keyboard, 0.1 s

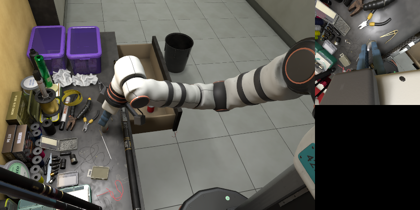R -106 565 395, -37 93 -4, 27 15 95, 12. Camera 1344, 8 77 64, 99 -10 0

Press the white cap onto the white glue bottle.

> f3 x6
